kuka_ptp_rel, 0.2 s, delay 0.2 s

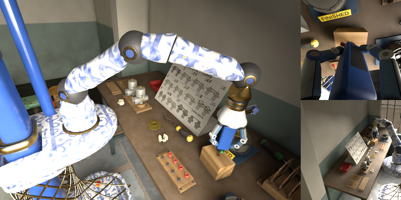R joints 50 49 9 57 -7 74 90, 474 -432 986, 0 0 -100, -68 -73 0, 40, tips 0 -25 145, 25 14 146, -26 14 146. Torso joints 537. Base. Camera 28 -654 1410, 44 73 -52, 86 -51 2

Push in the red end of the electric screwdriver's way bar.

GRIP(50.3)
SET_thumb({thumb_x 0.0, thumb_y -7.1, thumb_z 0.4})
SET_index({index_x 4.6, index_y 3.8, index_z 0.0})
SET_middle({middle_x -4.4, middle_y 2.9, middle_z 0.0})
